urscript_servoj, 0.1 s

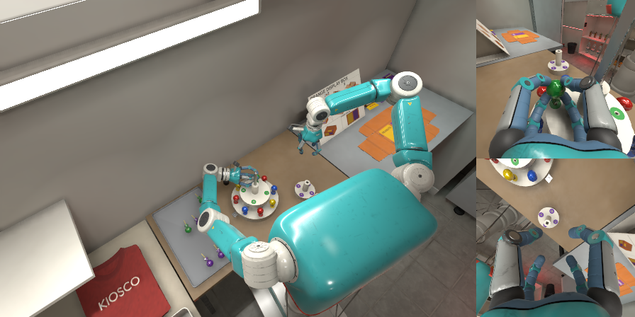R joints 110 58 -93 114 -68 76 -26, 392 -159 303, 0 0 -100, 16 -99 0, 56, tips 0 -35 123, 35 0 123, 0 34 123, -35 0 123. L joints 50 20 -39 46 123 -91 35, 465 51 134, -43 -88 -21, -70 17 70, 24, tips 0 19 123, 19 0 123, 0 -19 123, -19 0 123. Torso joints 503. Base. Camera -134 410 1163, 56 -26 -79, -45 -89 -3
servoj([1.9136, 1.0066, -1.6282, 1.9955, -1.1901, 1.3224, -0.4491]) # right
rq_move(142) # right
set_thumb([0.000, -0.035, 0.123]) # right
set_index([0.035, 0.000, 0.123]) # right
set_middle([0.000, 0.034, 0.123]) # right
set_ring([-0.035, 0.000, 0.123]) # right
servoj([0.8703, 0.3427, -0.6740, 0.7972, 2.1491, -1.5828, 0.6164]) # left
rq_move(206) # left
set_thumb([0.000, 0.019, 0.123]) # left
set_index([0.019, 0.000, 0.123]) # left
set_middle([0.000, -0.019, 0.123]) # left
set_ring([-0.019, 0.000, 0.123]) # left
set_torso([0.503])
set_base([0.000, 0.000, 0.0000])

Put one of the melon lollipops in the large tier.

rq_move(141) # right
servoj([0.8673, 0.3386, -0.6749, 0.7897, 2.1461, -1.5837, 0.6084]) # left
rq_move(236) # left
set_thumb([0.000, 0.009, 0.118]) # left
set_index([0.003, 0.001, 0.116]) # left
set_middle([0.000, -0.005, 0.116]) # left
set_ring([-0.006, 0.001, 0.117]) # left
